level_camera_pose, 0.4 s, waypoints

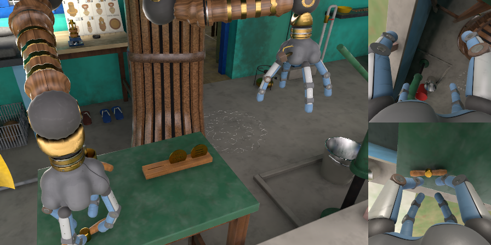R -211 531 412, 0 100 1, 100 0 -7, 48, tips 0 -34 179, 34 0 179, 0 33 179, -34 0 179. L 358 425 834, 7 99 -12, -100 6 -5, 195, tips 0 110 179, 110 0 179, 0 -110 179, -110 0 179. Base. Camera 609, 0 54 84, 100 -1 0
R447633353500600501600500493048t500500500i500500500m500500500r500500500 L590606459507599488400506495195t500500500i500500500m500500500r500500500 B500500500

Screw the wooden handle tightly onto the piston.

R442639358500600500600500495047 L589606459
